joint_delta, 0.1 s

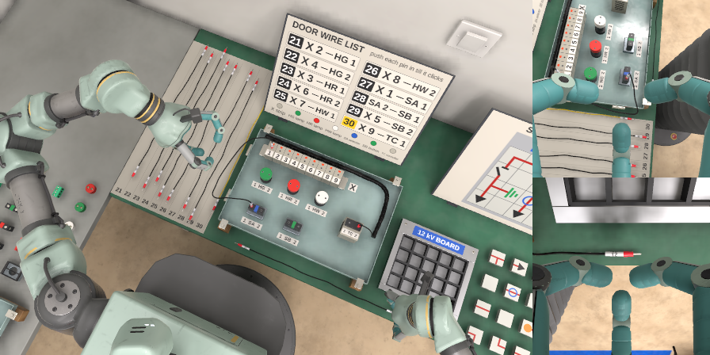R joints 99 86 -121 131 -130 87 -39, 297 -408 56, 0 0 -100, -49 -87 0, 18, tips 0 -17 133, 14 9 132, -14 9 132. L joints 79 56 -56 117 -90 89 -104, 418 137 312, 1 -70 -71, -76 -46 45, 44, tips 0 30 133, 26 -15 133, -26 -15 133. Torso joints 386. Base. Camera 191 -98 1196, 24 11 -96, 41 -91 0

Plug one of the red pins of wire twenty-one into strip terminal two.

R448478480479480425547501t500500500i500500500m500500500 Lt500499500i500500500m500500500 B500500500
